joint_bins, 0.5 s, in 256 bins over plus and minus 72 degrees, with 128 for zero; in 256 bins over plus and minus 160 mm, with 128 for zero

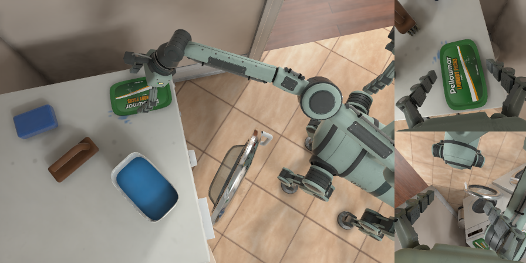R joints 137 16 -85 100 -42 98 -91, 331 40 1066, 0 0 -100, 0 100 0, 116. L joints 105 -7 126 26 34 61 37, 849 349 885, 39 40 -83, 71 -70 0, 116. Torso joints 242. Camera 510 546 1730, 14 -22 -97, -84 -54 0

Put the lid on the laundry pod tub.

128 128 128 128 128 128 128 255 127 126 129 133 129 123 126 255 128
